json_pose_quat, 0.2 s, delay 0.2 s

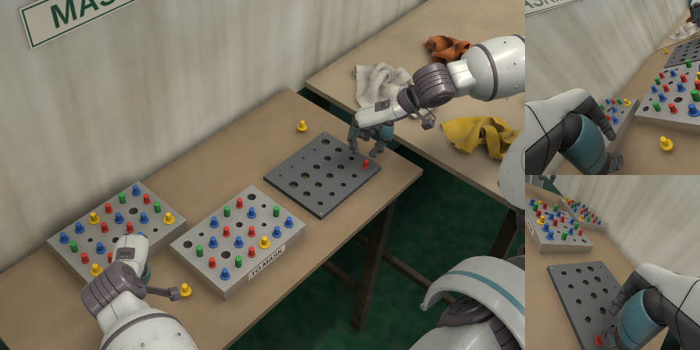R 669 -104 904, 5 5 -100, 75 66 7, 11, tips 22 35 154, 23 80 155, 8 54 93. L 649 566 945, 20 -12 -97, -84 49 -24, 11, tips 21 -36 153, 23 -80 155, 9 -54 93. Base. Camera -91 840 2031, 54 -43 -72, -61 -79 1
{"right": {"position": [0.669, -0.104, 0.904], "rotation": [0.011, 0.413, 0.910, 0.034], "gripper": 0.011, "thumb": [0.022, 0.035, 0.154], "index": [0.023, 0.080, 0.155], "middle": [0.008, 0.054, 0.093]}, "left": {"position": [0.649, 0.566, 0.945], "rotation": [0.060, -0.495, 0.861, -0.102], "gripper": 0.011, "thumb": [0.021, -0.036, 0.153], "index": [0.023, -0.080, 0.155], "middle": [0.009, -0.054, 0.093]}, "base": [0.000, 0.000, 0.000]}

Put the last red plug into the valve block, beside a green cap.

{"right": {"position": [0.669, -0.116, 0.860], "rotation": [0.009, 0.413, 0.910, 0.029], "thumb": [0.022, 0.036, 0.154]}, "left": {"position": [0.649, 0.567, 0.944], "rotation": [0.059, -0.495, 0.861, -0.101], "index": [0.023, -0.080, 0.154], "middle": [0.008, -0.054, 0.093]}}
